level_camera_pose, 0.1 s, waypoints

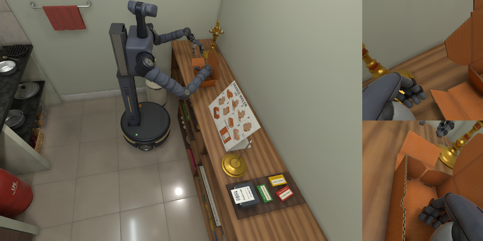R 285 1161 1342, 0 100 1, 21 -1 98, 45, tips 15 17 124, 21 77 125, 4 77 125, -13 77 122, -27 80 109. L 236 1085 1615, 8 96 -29, -99 3 -17, 52, tips 15 -11 125, 21 -78 126, 4 -78 125, -12 -78 122, -28 -79 109. Base. Camera 1186, 6 80 60, 100 -7 0
R571790585500600501521499598045t500500500i500500500m500500500r500500500l500500500 L559771654508596471401503483052t500500500i500500500m500500500r500500500l500500500 B500500500

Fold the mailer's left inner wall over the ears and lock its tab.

R571790585500600501521499598046 L562785657508593464403500477045t500494500i500503500m500502500r500501500
